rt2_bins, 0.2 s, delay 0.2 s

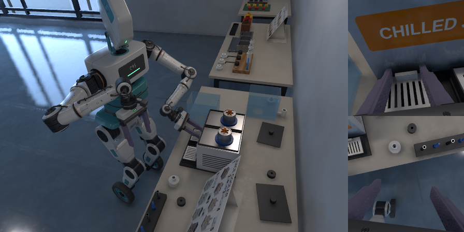R 424 -300 1040, 15 -2 -99, -10 -100 0, 100. L 521 98 776, 82 23 -53, 27 -96 0, 55. Base. Camera 1040 -854 1809, -46 62 -63, 83 56 -6

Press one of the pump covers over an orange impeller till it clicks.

0 137 132 115 129 130 126 57 128 128 143 128 128 128 146 128 128 128
